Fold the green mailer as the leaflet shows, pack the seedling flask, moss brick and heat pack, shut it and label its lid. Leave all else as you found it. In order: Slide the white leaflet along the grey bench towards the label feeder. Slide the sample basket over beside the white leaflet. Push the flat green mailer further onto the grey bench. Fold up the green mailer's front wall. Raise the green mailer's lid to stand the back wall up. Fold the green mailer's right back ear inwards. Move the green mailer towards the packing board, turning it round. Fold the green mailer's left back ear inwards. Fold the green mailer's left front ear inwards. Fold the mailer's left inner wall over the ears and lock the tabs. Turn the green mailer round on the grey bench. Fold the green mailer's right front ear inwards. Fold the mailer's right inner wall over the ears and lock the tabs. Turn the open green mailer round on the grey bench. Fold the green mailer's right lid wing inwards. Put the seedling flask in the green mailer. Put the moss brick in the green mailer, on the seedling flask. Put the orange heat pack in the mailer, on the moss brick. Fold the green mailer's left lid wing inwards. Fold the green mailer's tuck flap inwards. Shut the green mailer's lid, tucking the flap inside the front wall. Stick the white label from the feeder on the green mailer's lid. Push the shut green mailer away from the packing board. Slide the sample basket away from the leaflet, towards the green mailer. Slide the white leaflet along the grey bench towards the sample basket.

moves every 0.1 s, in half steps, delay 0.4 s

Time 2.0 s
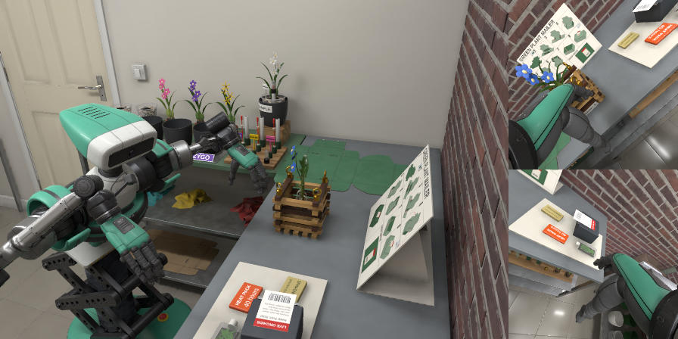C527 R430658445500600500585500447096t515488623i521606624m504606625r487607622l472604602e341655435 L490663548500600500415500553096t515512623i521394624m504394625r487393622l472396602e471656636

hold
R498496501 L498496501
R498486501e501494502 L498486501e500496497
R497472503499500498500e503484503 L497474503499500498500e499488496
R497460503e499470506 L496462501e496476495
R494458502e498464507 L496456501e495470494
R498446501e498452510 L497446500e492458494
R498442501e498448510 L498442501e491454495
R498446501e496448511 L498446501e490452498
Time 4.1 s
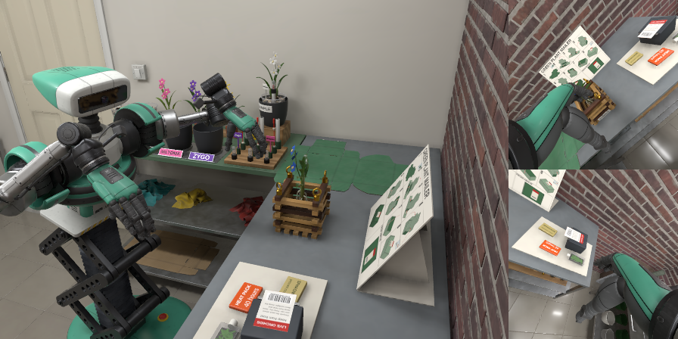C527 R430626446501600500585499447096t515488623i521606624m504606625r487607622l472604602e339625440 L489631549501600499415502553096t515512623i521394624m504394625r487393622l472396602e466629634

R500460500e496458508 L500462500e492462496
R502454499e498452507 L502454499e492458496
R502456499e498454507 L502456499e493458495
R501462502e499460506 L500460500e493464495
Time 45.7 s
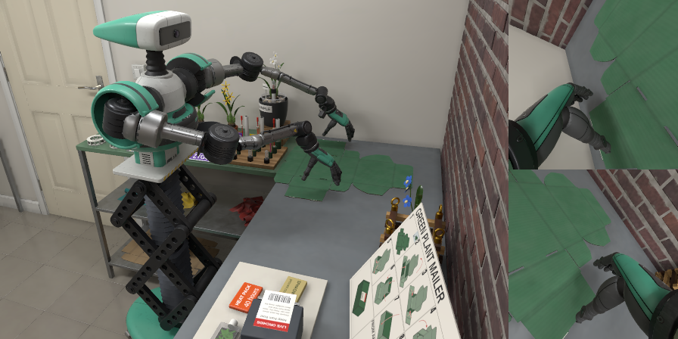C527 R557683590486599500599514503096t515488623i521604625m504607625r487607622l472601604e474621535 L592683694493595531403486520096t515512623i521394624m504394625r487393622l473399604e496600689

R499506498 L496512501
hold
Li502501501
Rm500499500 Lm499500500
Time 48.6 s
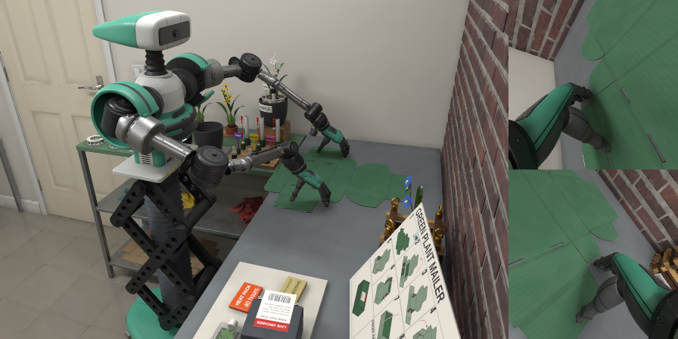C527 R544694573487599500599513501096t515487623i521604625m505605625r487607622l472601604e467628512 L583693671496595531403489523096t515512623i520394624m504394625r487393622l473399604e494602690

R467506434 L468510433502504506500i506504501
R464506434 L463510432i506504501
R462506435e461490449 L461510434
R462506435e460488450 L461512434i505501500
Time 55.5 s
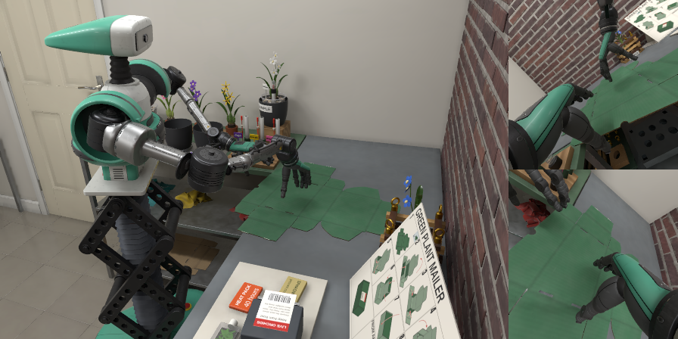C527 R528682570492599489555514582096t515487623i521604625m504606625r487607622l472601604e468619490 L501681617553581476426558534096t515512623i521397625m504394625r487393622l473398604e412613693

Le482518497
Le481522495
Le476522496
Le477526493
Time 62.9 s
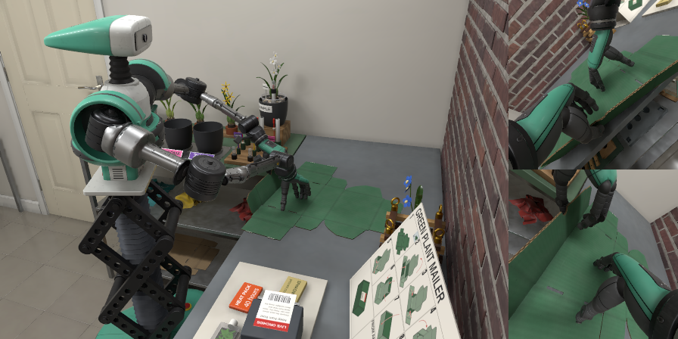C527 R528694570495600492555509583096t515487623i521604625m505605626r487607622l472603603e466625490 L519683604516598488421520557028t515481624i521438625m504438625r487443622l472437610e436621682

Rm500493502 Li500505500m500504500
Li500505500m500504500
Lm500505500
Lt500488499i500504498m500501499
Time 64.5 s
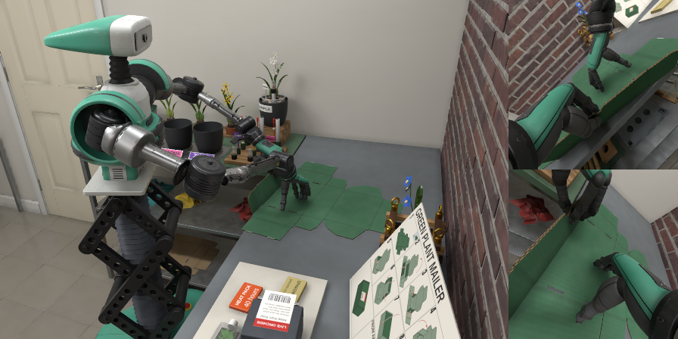C527 R528694570495600492555509583096t515487623i521604625m504605625r487607622l472603603e466625490 L518683605519597486422523558000t516464623i522451625m505452623r487453622l472451610e433621684

Rt500505501i501507497m500508499r500495500l500496502
Rt500517502i502509497m500519495r500487502l499490505
Rt499528503i503508497m501519495r499481503l496485506
Rt499540501i502507496m501518494r497481502l497483506
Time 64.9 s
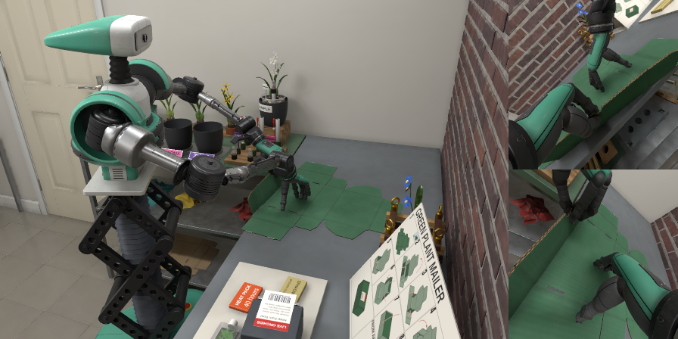C527 R528694570495600492555509583096t515487623i521604625m504605625r487607622l472603603e466625490 L518683605519597486422524558000t516464623i521452625m506453623r487453622l472452610e433621684

Rt502542495i502507496m501518493r498481500l498483504
Rt506544486i501507496m500518491r502501498l499483502
Rt508540480m500516491r503488498l502483501
Rt507533478i500507496r501486500l504484500
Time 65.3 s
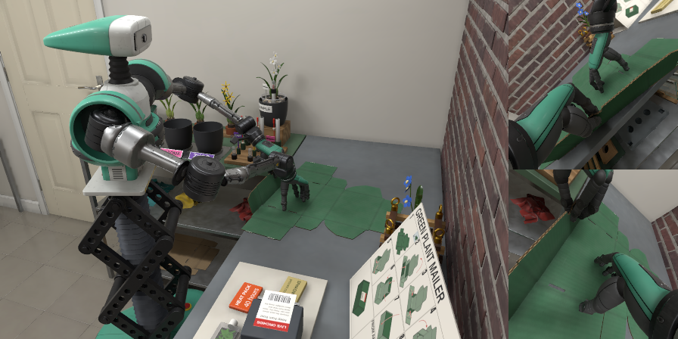C527 R527694569495599491555510583091t514509626i523613621m505617622r486591624l469590609e466625489 L518683604519597486422523558000t516464623i521452625m506453623r487453622l472452610e433621684

Ri500507496m500507496r499482498l506485498
Ri500507496m499505498r499487498l504490498
Ri501507496m499504498r500492498l503492498
Rt503500499i501507495m500505496r501493498l502494498
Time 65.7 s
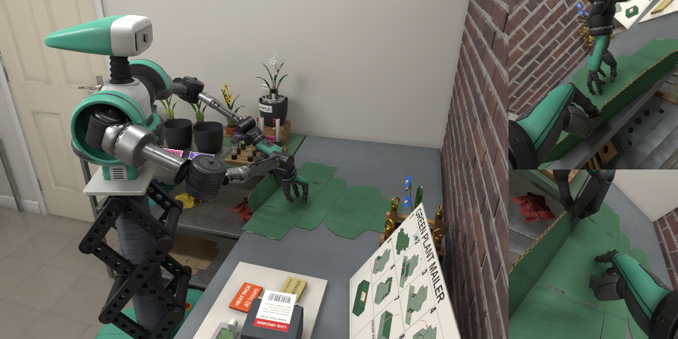C527 R528695570495599490555511583051t520563611i524617619m505640611r487584622l471564613e466625490 L518683604519597486422524558000t516464623i521452625m506453623r487453622l472452610e433621684

Rt504500500i502507495m500505496r501492498l502495498
Rt504499500i502507495m500505496r500492497l501496498 Lm499510494
R500492490498500501500t505499501i502507495r500495498l501497498
R497466468502500499500t505498502i502506495m500501499l501497498
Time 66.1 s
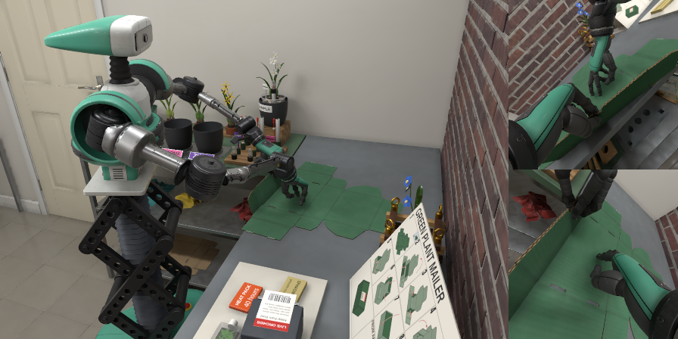C527 R527696569493599489555513583043t524577599i524623616m504647608r486569620l476551611e466625491 L518683604519597486422523558000t516464623i521452625m506453623r487453622l472452610e433621684

R496456439506498495500t505497502i501506494l502496497 L505500509501506502500
R494478407512498493500t506497502i500506494m500501499l502496497e462488409 L516498526501518502500
R491504391514498491500t506497502i499506494l501496497 L528496544503528500500
R493516387514500491500t505498502i500506494l501496497 L537492552502530499500e509490498
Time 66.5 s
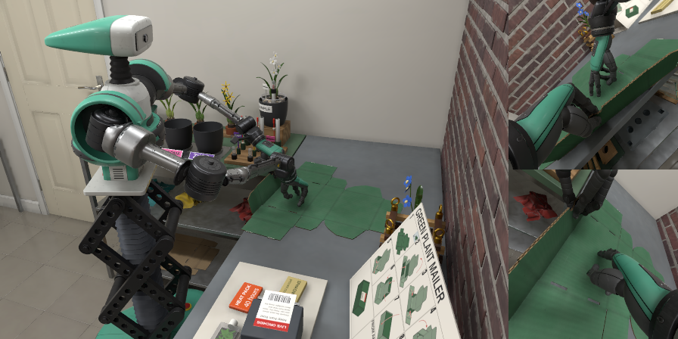C527 R527695568493599489555513583051t530575600i526630610m505652603r486560617l478545608e466625490 L518683604519597486422523558000t516464623i521452625m504454623r487453622l472452610e433621684

R493516390514498491500t505498502i500506494l501497497 L537480545501530502500
R491516388514498491500t505498501i501506494l501497497 L532448523504524507500
R490518384514498491500t505498501i501506494l501497497 L531416503509514511500
R491518381514500491500t505499501i501506494l502497496 L528398487514506514500
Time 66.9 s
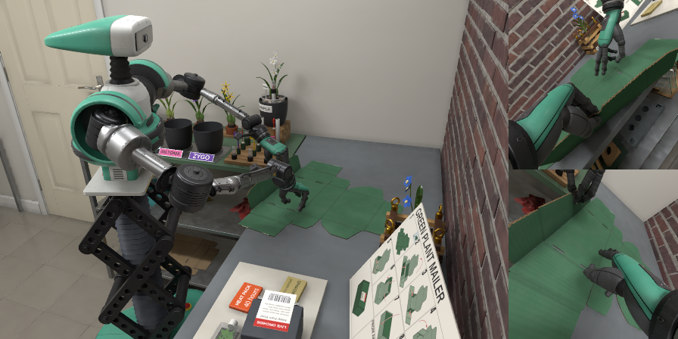C527 R526692550499600497554503584057t537572602i526634607m505653602r486560617l480540604e459623474 L521682610516598485431522568000t516464623i521452625m504454623r487453622l472452610e434617684

R492518380514500491500t505500500i500505494 L528396480515502516500
R492518380514498491500t505500500i500504495l502499497 L529396476513500515500e553460470
R492516395514498491500t504500499i500504495l501499496 L533400473513500515500t504464481e556458462
R496510439t504500498l501499496 L536404471513500515500e563456451
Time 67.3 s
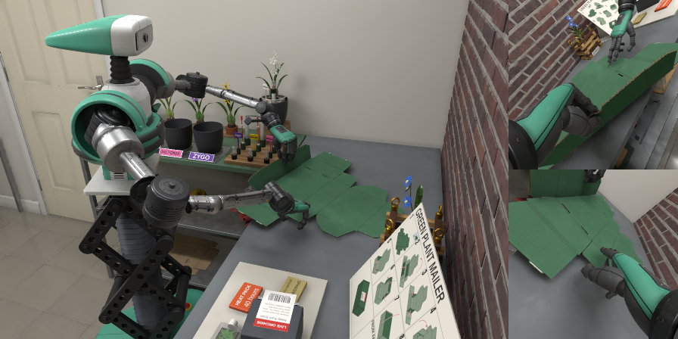C527 R524695528505600507553491584062t543570604i527640601m505653602r486560617l481536600e447624460 L528671614509599486440516578000t516464623i521452625m504454623r487453622l472452610e438616682

R499504480t504500498l502499496 L540404467513500515500e564456440
Rt503502497l503500496 L540406467513500515500e562454431
Rt500505494i500499500l503501497 L536416471512502511500e552456434
Rt499505493l503502497 L520450481508500506500e530472458
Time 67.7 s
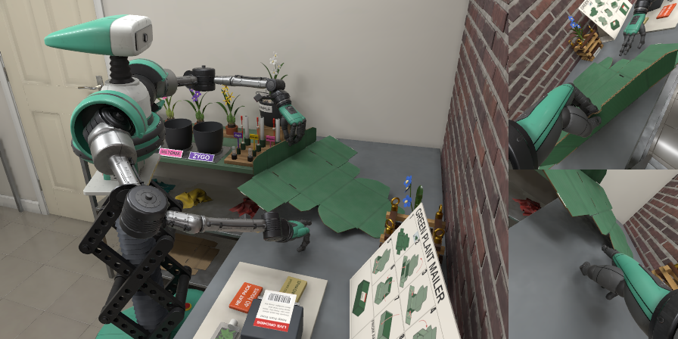C527 R523698506511598517552480583064t549570604i527644596m505653602r486560617l483533595e435625452 L533650610497600495439502579000t516464623i521452625m504454623r487453622l472452610e448608677

Rt500504494i500501499l503502497 Le513486484
Rt501503495i500503496r500498500l503502497 L500498500500500500500
Rt501503496l503502497
Rt502502496i500501499r500498499l503501496
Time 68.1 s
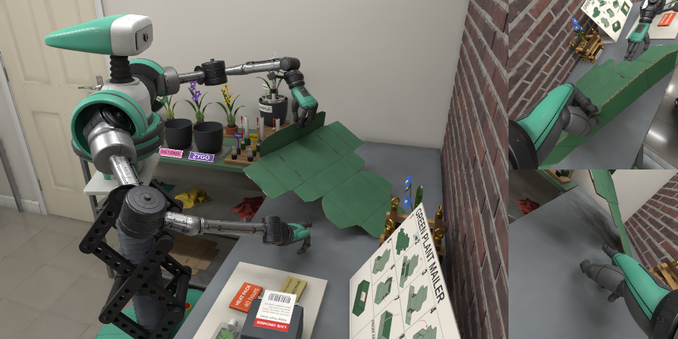C527 R523698505511598518551479583061t552573599i527644597m505653602r486560617l483529588e434626452 L540633604488599503439490579000t516464623i521452625m504454623r487453622l472452610e460599664

Rt503501497i500501498l502500496
Rt503501497l501500495 L497500500
R500502500t501501498l500500496
Rt499500499l499500496 L497498500t503464481m501510494
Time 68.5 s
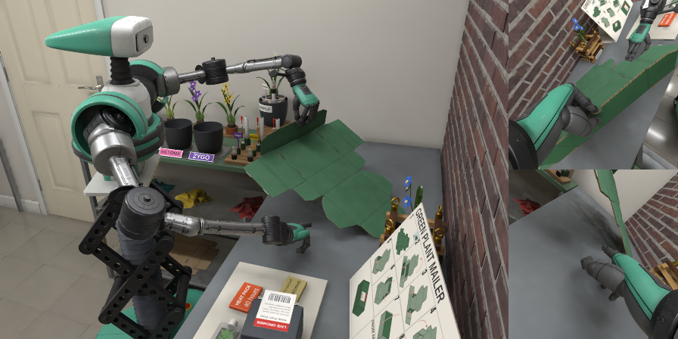C527 R523698505511598517551480583057t553577592i527644596m505653602r486558617l485531584e434626452 L540632604487599504439489579000t516464623i521452625m504454623r487453622l472452610e462598662

Rt498499500i501503496l498500496
Rt498499500l498500496
Rt500499501l499500496
Rt502502498r501495501l499502498
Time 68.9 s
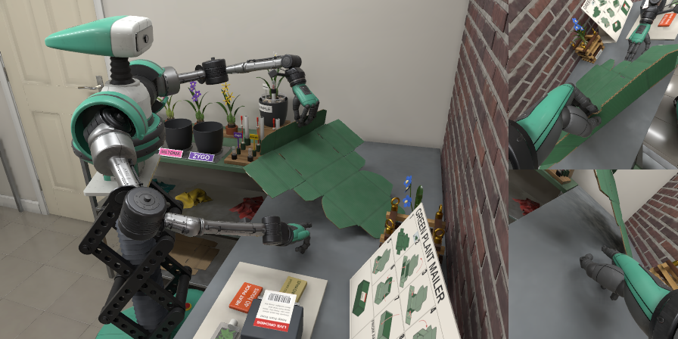C527 R523698505511598517551480583054t555579589i526643598m505653602r486557616l486530578e434626452 L540632604487599504439489579000t516464623i521452625m504454623r487453622l472452610e462598662

Rt511492506r503486491l500501496
Rt512492505r503486491l500501496
Rt511493503r502487490l501501495
Rt506497500r502488489l500501496
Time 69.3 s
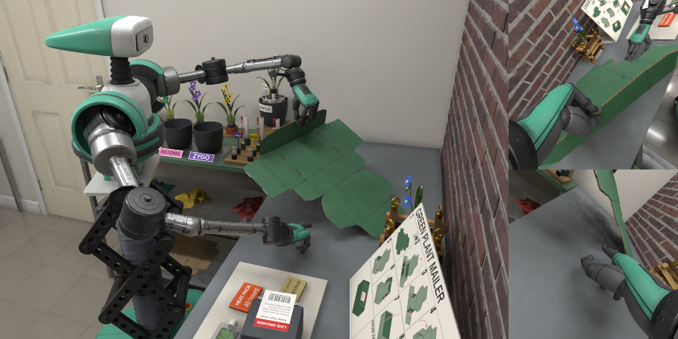C527 R523698505511598517551480583056t553578589i527644596m505653602r486557616l484530573e434626452 L540632604487599504439489579000t516464623i521452625m504454623r487453622l472452610e462597662

Rt504499499r501489488l500502496
Rt503500498r502490488l500502497
Rt504499498i500501498r501492487l499502497
Rt504499499r501495489l500501498
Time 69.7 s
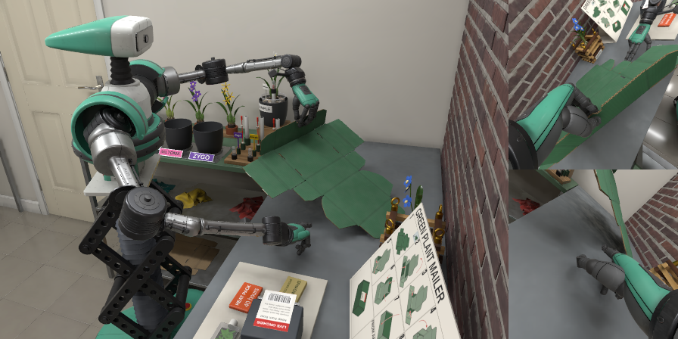C527 R523698505511598517551480583063t567571593i527644596m505653602r490540606l485532567e434626452 L540632604487599504439489579000t516464623i521452625m504454623r487453622l472452610e462597662

Rt504499499r500498492
Rt504500499r500500494 Lt503465482m501511493
Rt503500499i500503496r500501494
Rt503500499r500501495
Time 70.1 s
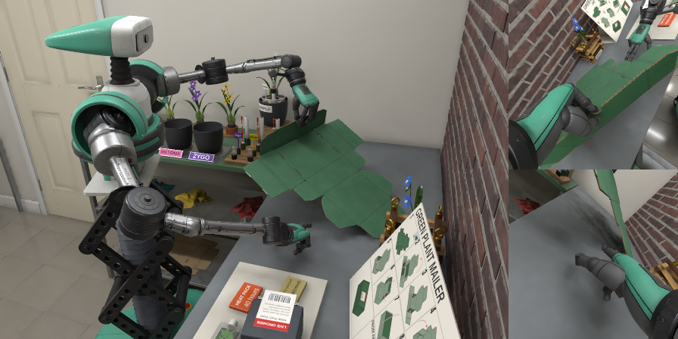C527 R523698505511598517551480583064t571570591i527644597m505653602r491527589l484535563e434626452 L540632604487599504439489579000t516464623i521452625m504454623r487453622l472452610e462597662

Rt503500498r500501495
Rr500502495
Rr500502495
R500498500t499500500r500502495
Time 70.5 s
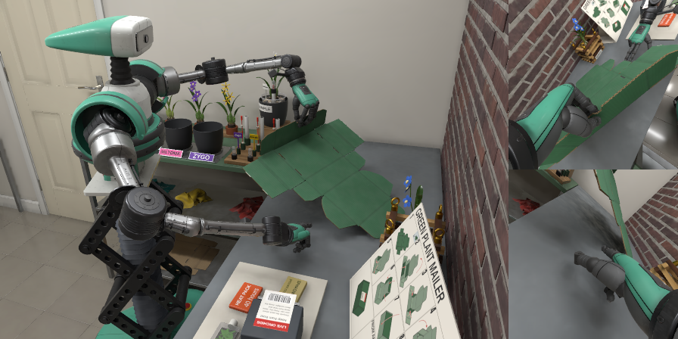C527 R523698505511598517551480583064t576569590i527644597m505653602r491527580l485535562e434626452 L540632604487599504439489579000t516464623i521452625m504454623r487453622l472452610e462597662

Rt499500501r499502495
Rt498500502r499503496
Rt497500502r499503496
Rt498499502
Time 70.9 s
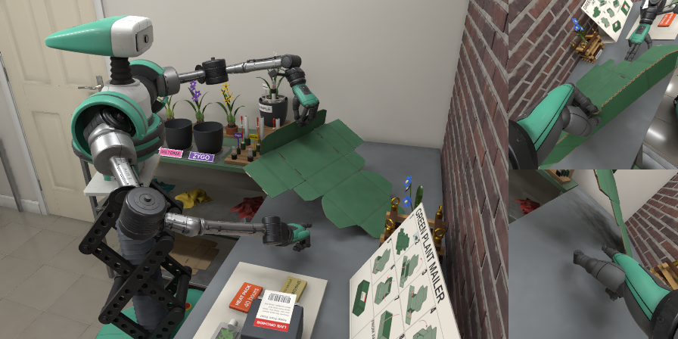C527 R523698505511598517551480583064t578570588i527644596m505653602r491529573l485535562e434626452 L540632604487599504439489579000t516464623i521452625m504454623r487453622l472452610e462597662

Rr500502497
R500494500t499500501
R498476501t499500500
R498464501t501500500e498478491
R500472500t501500499
Rt502500499i500501498
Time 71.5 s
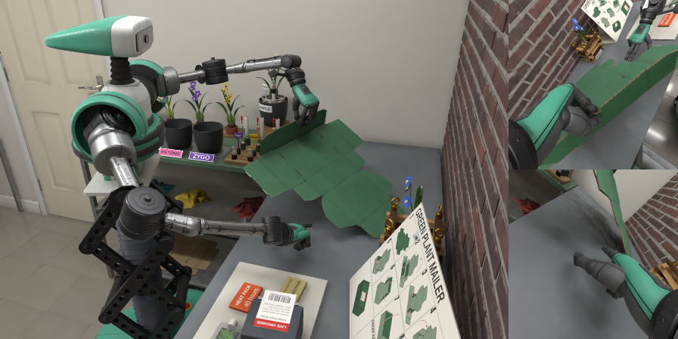C527 R523698505511598517551480583065t575569591i527644596m505653602r491531570l484536561e434626452 L540632604487599504439489579000t516464623i521452625m504454623r487453622l472452610e462597662

Rt502500499
Rt502500499 L500500500
Rt502499500l500500501 Lt502465482i497526485m501512492
Rt503500498i500502498
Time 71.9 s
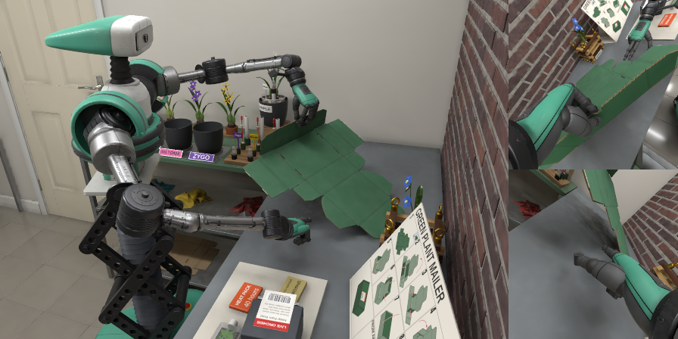C527 R523693505511598517551480583065t575569591i527644596m505653602r491531570l484536561e434623450 L540631604488599504439490579000t516464623i521452625m504454623r487453622l472452610e462597662

Rt499509497i500501498r499501507l500499503
Rt488523492i501503497r497522541l494502521
Rt483529489i500500499r493575549l483530542
Rt483523490i500499501r493604521l475570531
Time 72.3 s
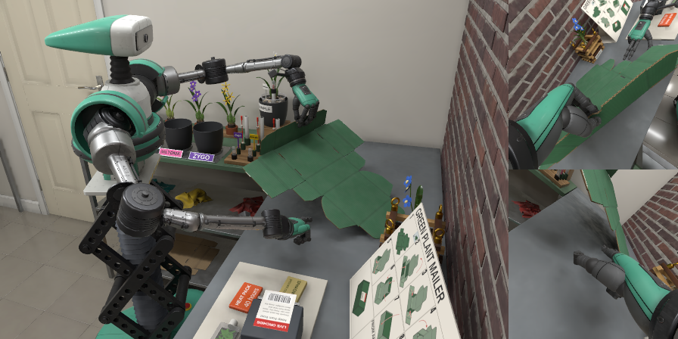C527 R523693505511598517551480583065t578568590i526643598m505653602r491532569l484536561e434623451 L540632604487599504439489579000t515464623i521452625m504454623r487453622l472452610e462597662

Rt487513493r495583492l484579505
Rt494505497r498538482l491552486
Rt498501500i500498503m500497503l499519488
Rt497495508i501490510m500464523r501486509l500502498
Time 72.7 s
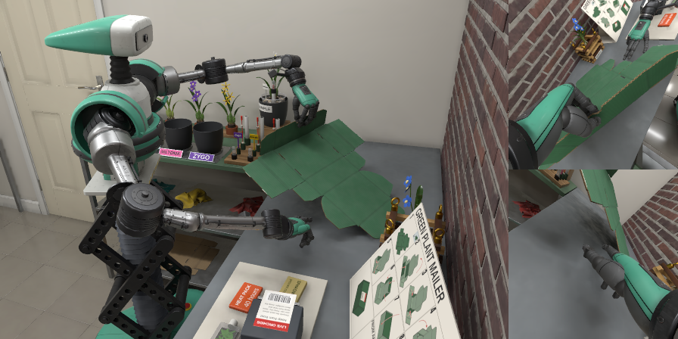C527 R523693505511598517551480583041t568593580i527644596m505653602r486577621l469548597e434623451 L540632604487599504439489579000t515464623i521452625m504454623r487453622l472452610e462597662

Rt491487515i502478518m500410514r504436514l506471513
Rt482482516i502474519m501395469r507404481l516431501
Rt478485510m501429440r506421448l518427470
Rt483491503i501491505m501476453r504465446l510454452
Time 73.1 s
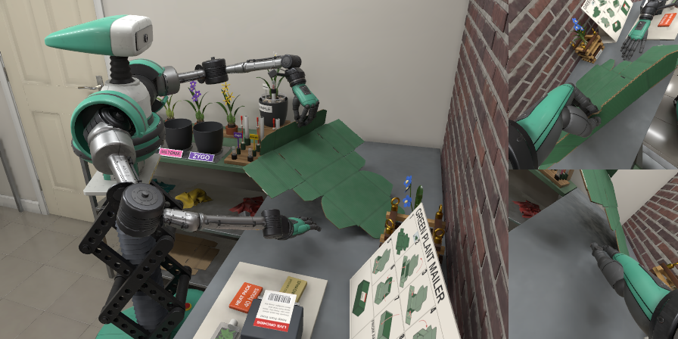C527 R523693505511598517551480583032t559601576i527643597m505653603r483638605l457616591e434623451 L540632604487599504439489579000t515464623i521452625m504454623r487453622l472452610e462597662

Rt493495501i500493503l506488467
Rm500500494l503500488
Rt500497501i496497502m500499500r500501495l501501495
Ri495517491m500501510
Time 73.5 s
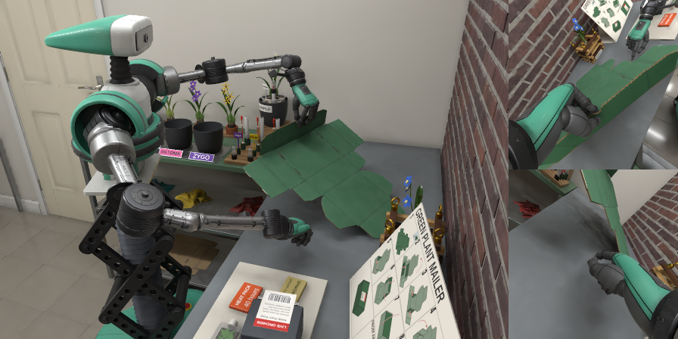C527 R523693505511598517551480583000t537583594i529616619m506540575r490537579l473540580e434623451 L540632604487599504439489579000t515464623i521452625m504454623r487453622l472452610e462597662

Ri497517491m500502510
Ri499514492m500503511
Ri501511491m500504511
Ri501509492m500505511 Lt502466483
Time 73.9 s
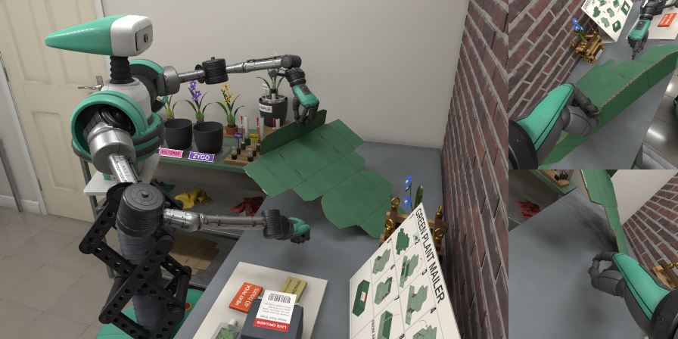C527 R523693505511598517551480583000t533579595i527611621m506538568r490537561l478537556e434623451 L540632604487599504439489579000t515464623i521452625m504454623r487453622l472452610e462597662

Rm499506511
Ri501506494m499507511
Ri501506494m500508510
Ri501506494m501509510
